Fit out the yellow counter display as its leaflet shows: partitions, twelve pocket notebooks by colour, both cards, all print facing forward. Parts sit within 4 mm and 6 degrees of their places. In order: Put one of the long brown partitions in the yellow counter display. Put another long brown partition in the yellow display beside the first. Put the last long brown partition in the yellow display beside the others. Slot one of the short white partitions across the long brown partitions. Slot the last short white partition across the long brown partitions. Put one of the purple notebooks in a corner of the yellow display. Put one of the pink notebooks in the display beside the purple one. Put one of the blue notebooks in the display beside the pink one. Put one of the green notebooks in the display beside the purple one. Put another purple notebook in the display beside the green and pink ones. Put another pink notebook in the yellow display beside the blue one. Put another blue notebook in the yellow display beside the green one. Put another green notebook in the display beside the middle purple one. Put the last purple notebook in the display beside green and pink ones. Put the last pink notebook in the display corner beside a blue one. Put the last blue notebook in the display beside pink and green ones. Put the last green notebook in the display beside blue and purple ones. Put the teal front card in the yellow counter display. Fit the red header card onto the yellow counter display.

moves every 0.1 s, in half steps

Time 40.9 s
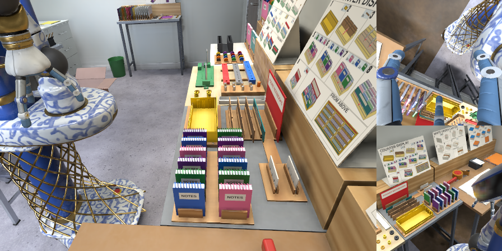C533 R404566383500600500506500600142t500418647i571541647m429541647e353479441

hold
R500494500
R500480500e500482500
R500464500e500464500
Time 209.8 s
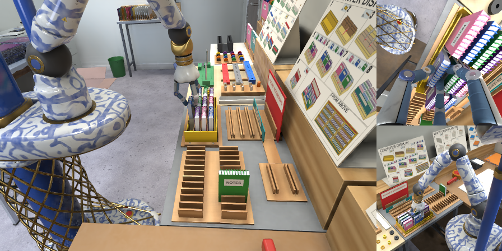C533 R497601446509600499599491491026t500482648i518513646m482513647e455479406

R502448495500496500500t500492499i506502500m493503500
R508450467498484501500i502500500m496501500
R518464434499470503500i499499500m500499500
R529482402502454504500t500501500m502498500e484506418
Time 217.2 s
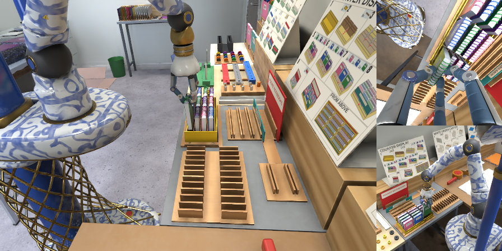C533 R495588425503600498600497491017t500485648i514510647m486510647e442472393

R499512503502500499500
R499518498504500500500
R498524496
R500530496
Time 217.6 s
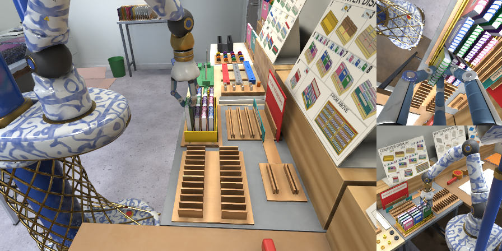C533 R495592425502600499600498491017t500485648i514510647m486510647e445474392

R501536497
R501534497
R499530498502500499500
R500522500
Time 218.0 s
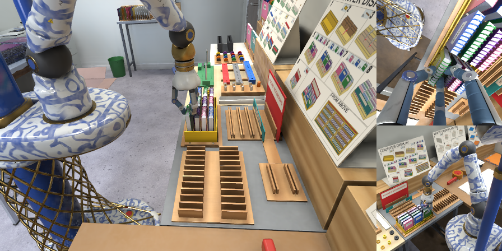C533 R496599424502600500600498491017t500485648i514510647m486510647e449477392

R500516500
hold
Rt500506498i498491498m502491498
Rt500509496
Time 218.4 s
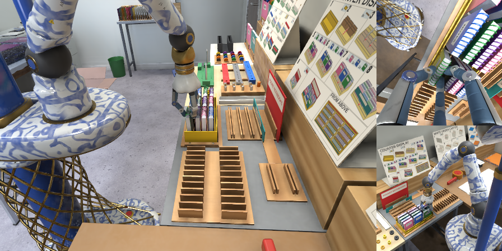C533 R496601424503600500600497491017t500485648i514510647m487510647e450478392

Rt500512495
Rt500516492m501492498
R499506498t500512494i498495498m502495498
Rt500504498i499498499m500498499
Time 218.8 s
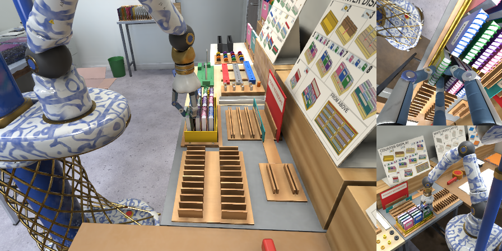C533 R496601424503600500600497491017t500485648i513510647m487510647e450478392

R500508500t500498501i501499500m499499500
Rt500497501i502499500m498499500
R500502500t500498500i503500500m497500500
R500494500t500498499i503501500m497501500
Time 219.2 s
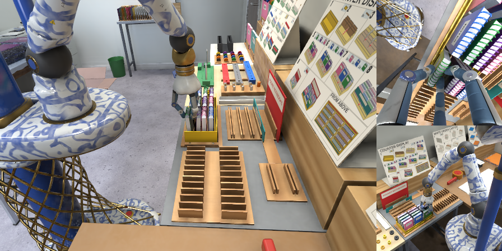C533 R496602424503600500600498491021t500481649i515511647m486511646e451478392

R502486499t500497499i504502500m496502500
R504466498e482488492
R510448503t500499500i501500500m499501500e473482492
R537446511499500498500t500499500i499499500m500499500e490494497
